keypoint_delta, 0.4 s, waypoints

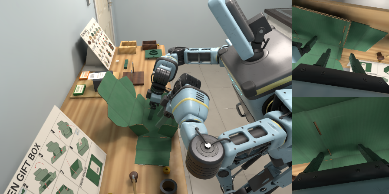R -2 712 941, -27 96 2, -9 0 -100, 109. L 33 624 756, -53 85 6, -12 0 -99, 59. Base. Camera 729, -2 56 83, 100 4 0

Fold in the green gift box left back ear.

R498519501503503503504501494 L499548499500500500500500500 B500500500
